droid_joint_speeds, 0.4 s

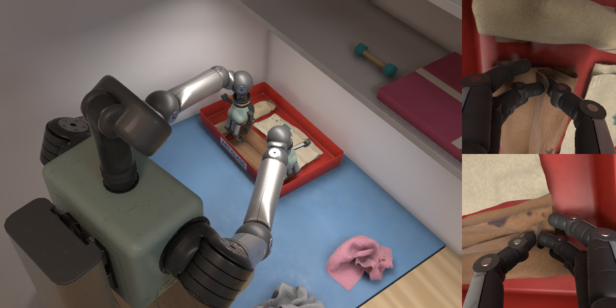R joints 38 -14 -26 59 -2 -76 143, 699 71 42, 37 12 -92, -31 -92 -25, 0, tips 0 -12 146, 23 19 146, 0 6 145, -23 20 146. L joints 63 11 -10 19 -52 -72 -141, 727 289 34, 4 0 -100, 99 -12 4, 0, tips 0 13 146, 23 -18 147, 0 -1 138, -23 -20 146. Torso joints 771. Base. Camera -283 -606 1349, 50 47 -73, 69 -73 1

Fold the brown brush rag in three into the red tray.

[-0.07, 0.01, -0.06, 0.12, 0.03, -0.08, 0.01, 1.00, 0.000, 0.000, 0.000, 0.000, 0.000, 0.000, 0.000, 0.000, 0.000, 0.000, 0.000, 0.000, 0.12, -0.04, 0.06, -0.25, 0.21, -0.06, -0.27, 1.00, 0.000, 0.000, 0.000, 0.000, 0.000, 0.000, 0.000, 0.000, 0.000, 0.000, 0.000, 0.000, 0.000, 0.000, 0.000, 0.000]
